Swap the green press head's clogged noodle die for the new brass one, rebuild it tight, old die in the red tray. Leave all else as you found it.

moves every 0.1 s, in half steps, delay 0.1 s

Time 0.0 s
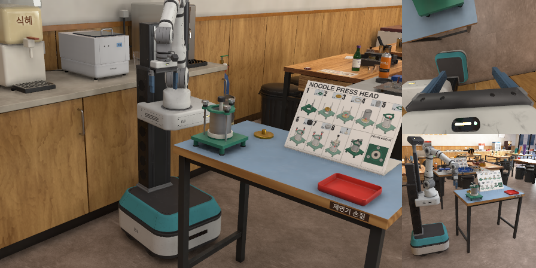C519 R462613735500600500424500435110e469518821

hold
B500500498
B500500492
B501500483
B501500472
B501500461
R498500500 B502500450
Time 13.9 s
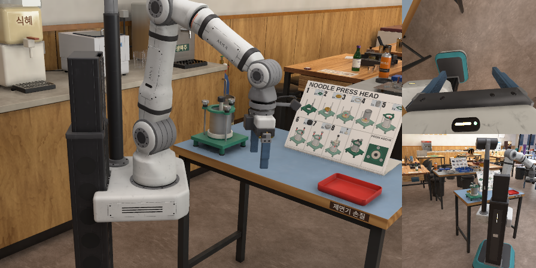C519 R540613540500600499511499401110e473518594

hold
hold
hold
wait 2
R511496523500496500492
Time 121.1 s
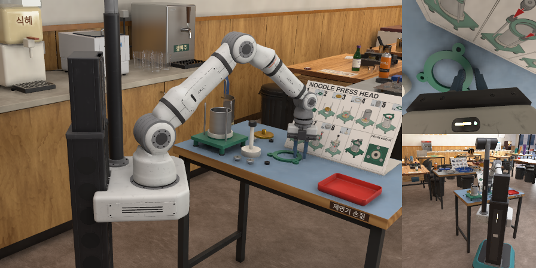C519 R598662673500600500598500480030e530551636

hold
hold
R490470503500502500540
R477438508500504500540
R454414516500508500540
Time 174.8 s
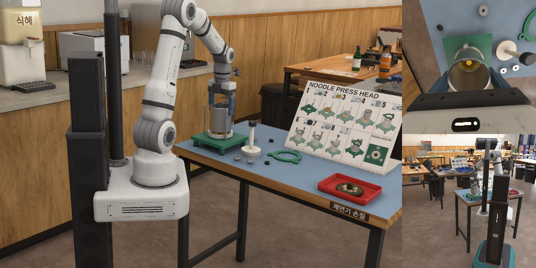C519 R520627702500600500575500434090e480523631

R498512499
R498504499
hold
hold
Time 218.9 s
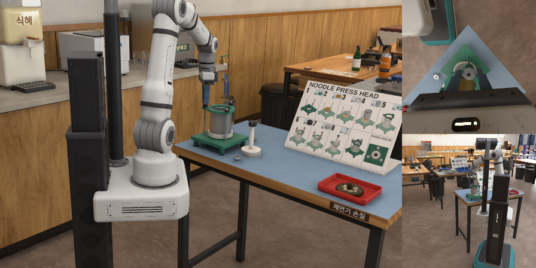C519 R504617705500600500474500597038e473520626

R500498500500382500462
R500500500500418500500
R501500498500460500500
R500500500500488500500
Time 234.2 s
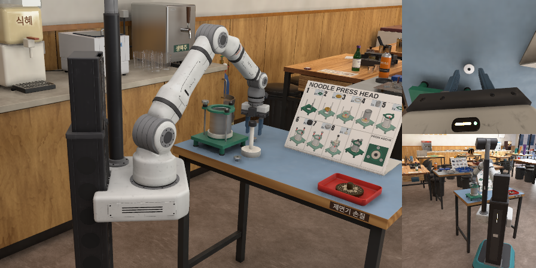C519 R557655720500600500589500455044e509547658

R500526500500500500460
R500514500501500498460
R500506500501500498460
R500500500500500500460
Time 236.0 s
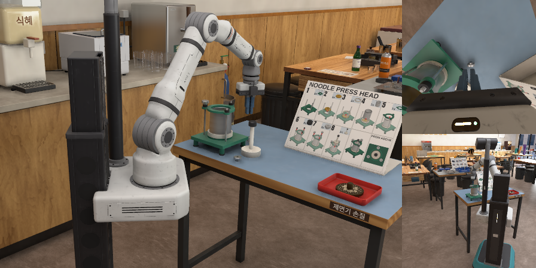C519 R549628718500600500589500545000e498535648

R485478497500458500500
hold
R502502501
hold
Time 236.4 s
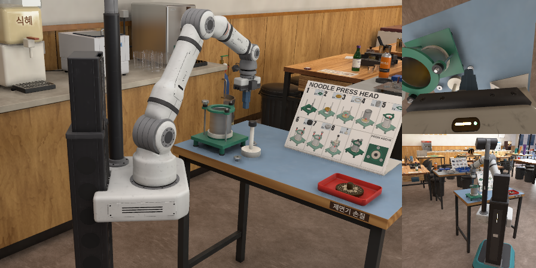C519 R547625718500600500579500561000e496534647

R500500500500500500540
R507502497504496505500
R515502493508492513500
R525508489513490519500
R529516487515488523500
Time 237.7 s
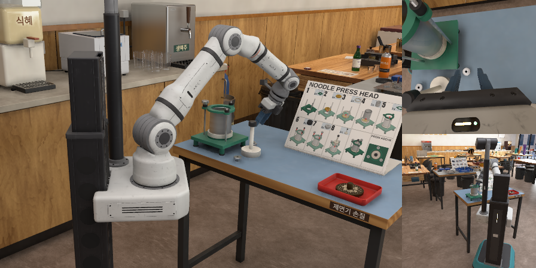C519 R560642709455586525559508580040e522548645

R505548484527488524500
R498542486524490522500
R494534488520492520500
R491526491518494516500
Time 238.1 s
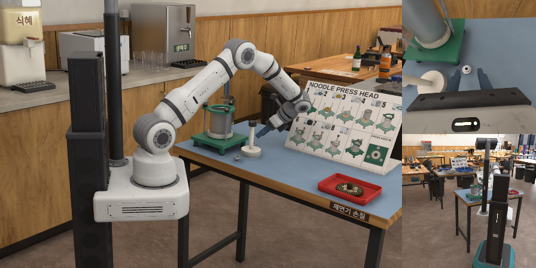C519 R561653705436568535550503586040e535561644

R494514495512496511500
hold
hold
hold
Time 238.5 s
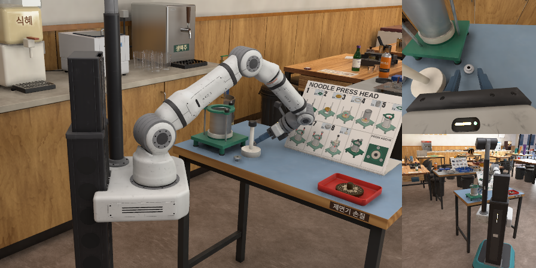C519 R560656704431561538548500588040e537564644

hold
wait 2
R492506504
R487512508
R483516510
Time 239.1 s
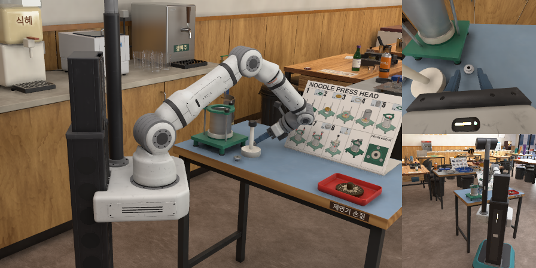C519 R560656705431561538548500588040e537564644

R481516509
R483514507
R485512507
R491508506
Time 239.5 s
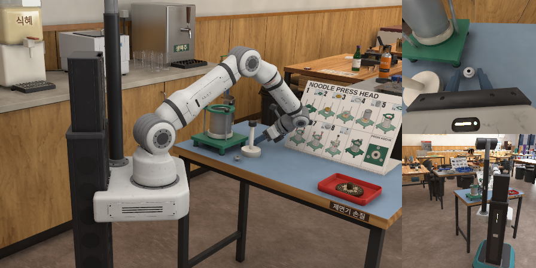C519 R556659706431561538548500588040e536564646

R495504504
R497502500
R498500499500500500460
hold
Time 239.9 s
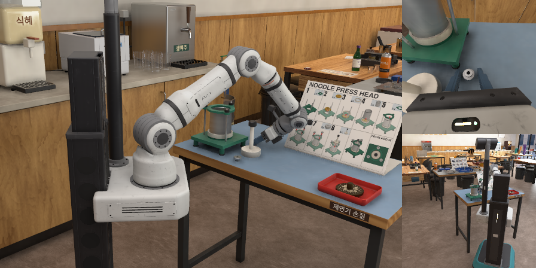C519 R555661707431561538548500588040e536565647

hold
R500500500
hold
hold
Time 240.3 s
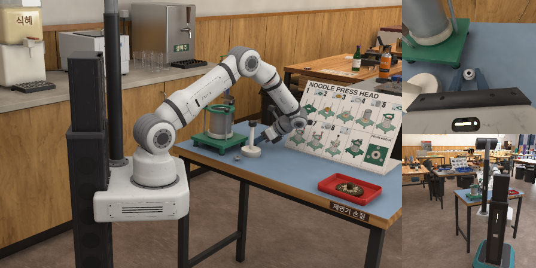C519 R555661707431561538548500588029e536564647

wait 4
R506492499
R512480501
R514460515496504502500
R512442528491512506500
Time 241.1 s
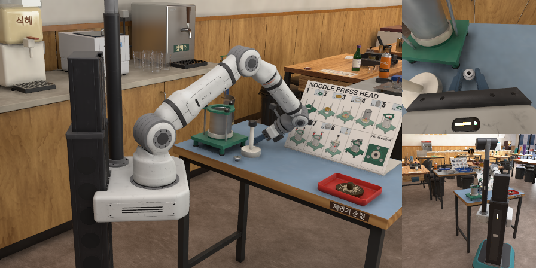C519 R556658707431561538548501588029e536564646

R505436541479524512500
R503442544470536520500
R496462546459550529500
R493478544450560535500
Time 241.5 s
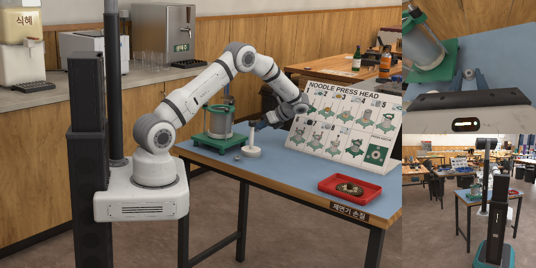C519 R558646716432561541564521574029e533561647

R488488543445568542500
R487492542443572548500
R487494542442572552500
R487496538442572552500
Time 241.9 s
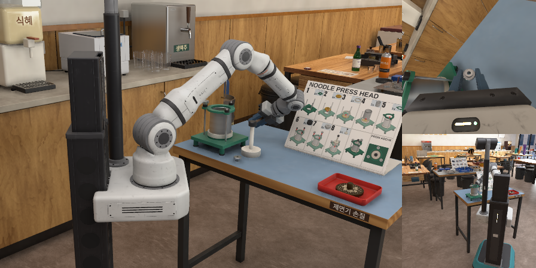C519 R555644725436559549575563522029e530559649

R491498533444570553500
R496500526446570557500
R501504523447568560500
R504508518448568561500
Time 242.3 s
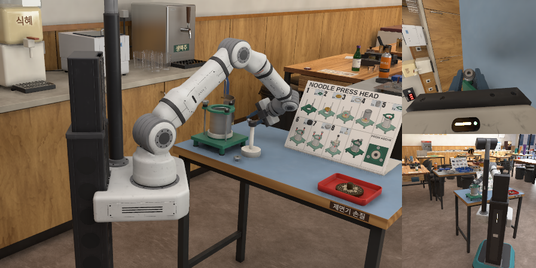C519 R553644731440556558539583460029e528558650

R505514516451566564500
R505518516452566566500
R507522515452564569500
R506522512454562570500
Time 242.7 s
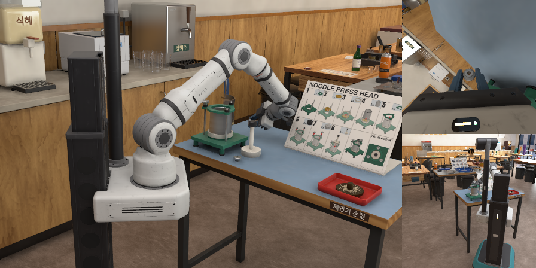C519 R555647735445552565476565428029e529559651

R506524509459558567500
R505524506463550562500
R504524505470540552500
R503524502477532542500
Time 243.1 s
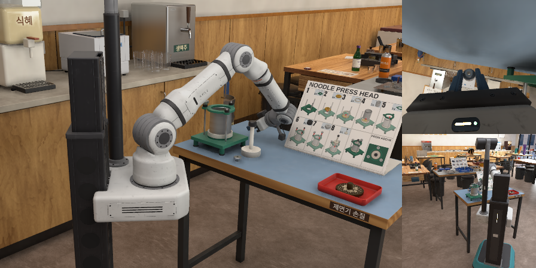C519 R556652737449547572427520435029e530562652

R502524501486522527500
R502524501491512516500
R500524500497506508500
R500522500
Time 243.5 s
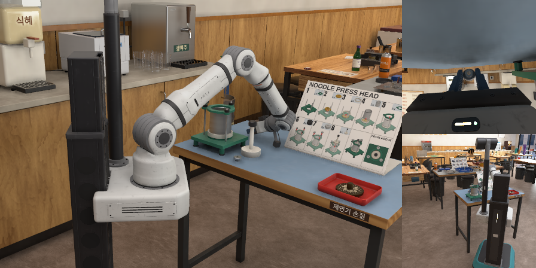C519 R556657737451546574417500444029e532565653

R500514500
R500510500
hold
R500502500
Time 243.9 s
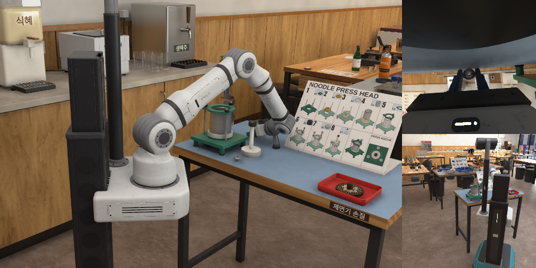C519 R556660737451545575417500445029e533567654

hold
hold
R500502500498500499515
hold
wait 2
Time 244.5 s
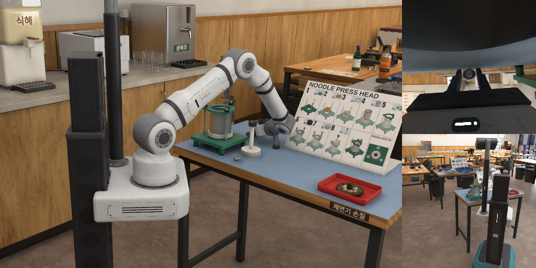C519 R556660737451545574416500445038e533568654

hold
hold
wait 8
R498488499492500494500
R500476497484498488500
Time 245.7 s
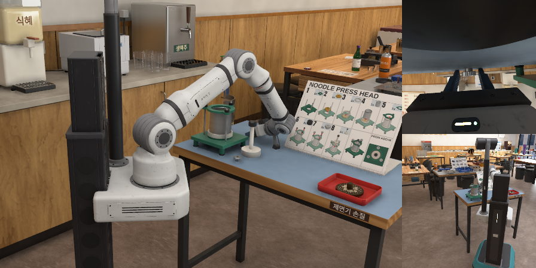C519 R556660737451546574417500445044e533568654

R500468497478496479500
R502472497477492471500
R502472497481480459500
R504474495483466448500
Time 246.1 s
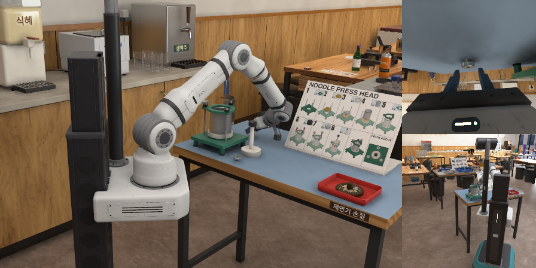C519 R557655737457562566418504442044e527559653

R504480495489446437500
R504486495491430431500
R502492494492414430500
R504492495491404431500
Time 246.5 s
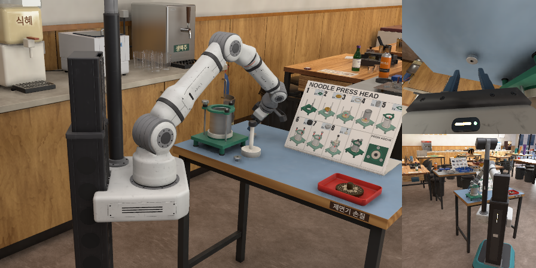C519 R557651736468583546451527417044e519553654

R501496496487398439500
R502498497483398445500
R504502495479406458500
R504502495477418466500
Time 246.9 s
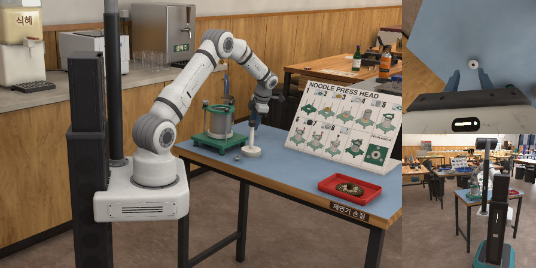C519 R558650735485597522530525408044e513551659

R504504495478436476500
R500502497480456483500
R501500498487478491500
hold
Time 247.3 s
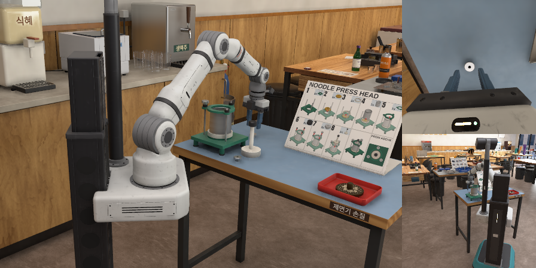C519 R558651734498600502573503431044e510554664

R501500498
hold
hold
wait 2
R500510500
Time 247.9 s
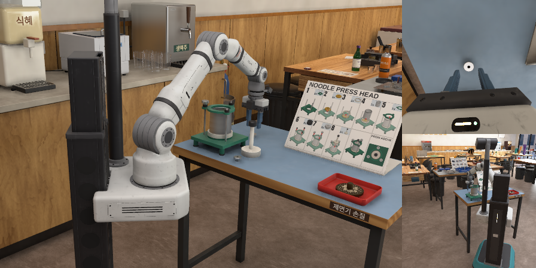C519 R558651734500600500575500434044e509554665

R499522502
R499536502
R500542500
R500538500
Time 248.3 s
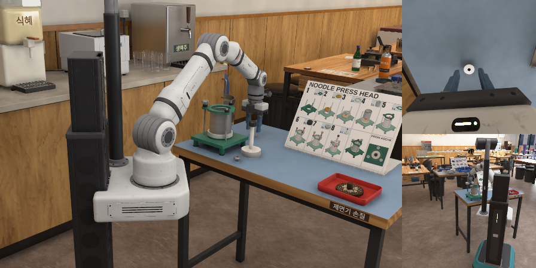C519 R558657734500600500575500434044e511557666

R500528500500500500460
R498514499500500500460
R500506500501500498460
R500500500501500498467
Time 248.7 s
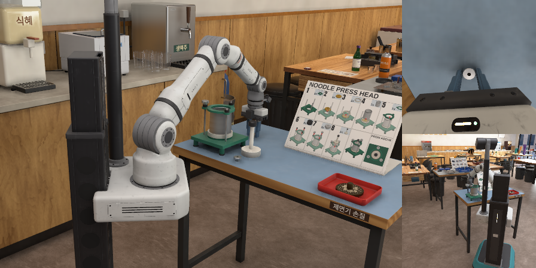C519 R558661734500600500575500434030e511558667

hold
hold
R494472495500480500500
R487444491500458500500
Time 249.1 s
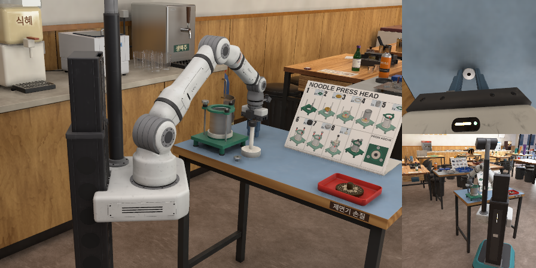C519 R558661734500600500576500434028e511558667

R477420484500430500500
R471418479500406500500
R468418477499394502500
R466418475499392502500
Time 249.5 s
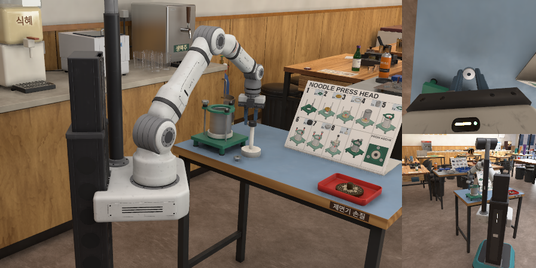C519 R553643730500600501600500494028e504546660

R466418475500392500500
R466418475500392500500
R468418477500392500500
R468422477500392500500
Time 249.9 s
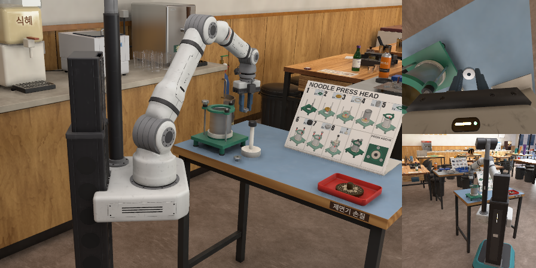C519 R546628725500600500582500558028e499539653

R468426477500392500500
R466434475500392500500
R468450477499392502500
R468462477499392502500
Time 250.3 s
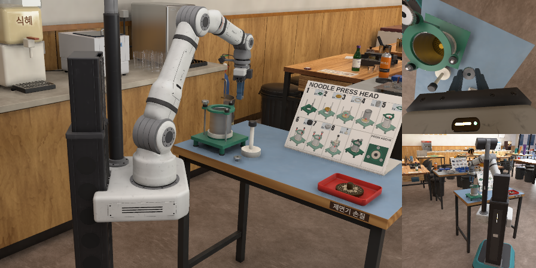C519 R539613720500600500508500600028e491530644

R468468477500392500500
R468470477500396500500
R472474477500412500500
R479482485500432500500
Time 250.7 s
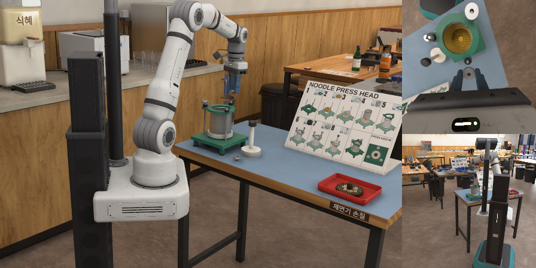C519 R533607715500600500445500584028e486527639

R489490492500460500500
hold
hold
hold
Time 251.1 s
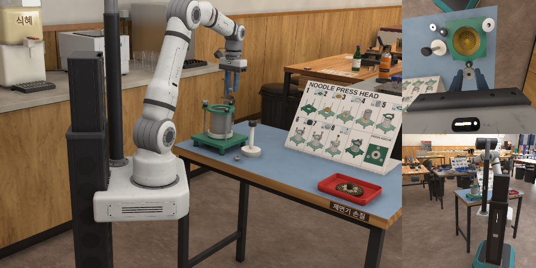C519 R531606714500600500427500568028e484525636

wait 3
R500512500
R500526500
R500540500
R500542500
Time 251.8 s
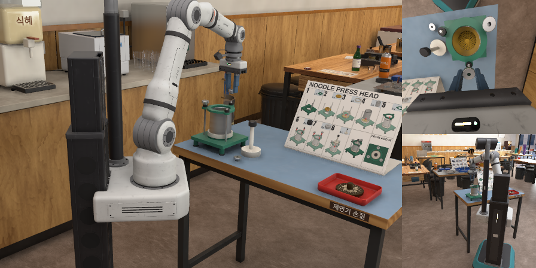C519 R531608714500600500427500568028e485526637

R500536500
R500528500
R498514499
hold
